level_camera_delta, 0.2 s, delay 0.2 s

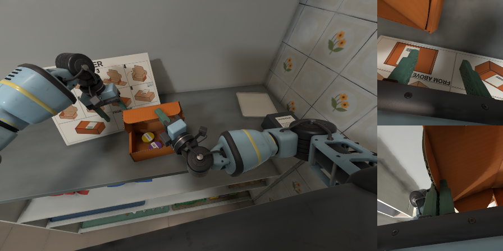R -98 323 343, -61 -13 78, -4 99 14, 2. L -284 395 407, 18 98 5, -94 18 -28, 70. Base. Head -12 48. Camera 506, 0 75 67, 100 0 0

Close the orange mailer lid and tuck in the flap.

R508511474500500500498 L603523535501501492500 B500500500
